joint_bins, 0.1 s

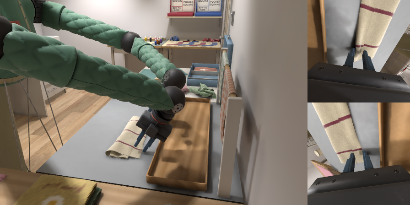R joints 88 46 -115 86 -69 85 -48, 741 -330 28, -50 6 -87, 86 -9 -50, 24. L joints 71 9 -88 72 -83 99 -32, 744 -125 31, -50 5 -87, -86 8 50, 24. Torso joints 720. Base. Camera 875 -1063 494, -11 92 -38, 99 12 -1

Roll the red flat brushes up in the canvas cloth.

128 128 128 128 128 128 128 56 128 128 128 128 128 128 128 55 128 128 128 128
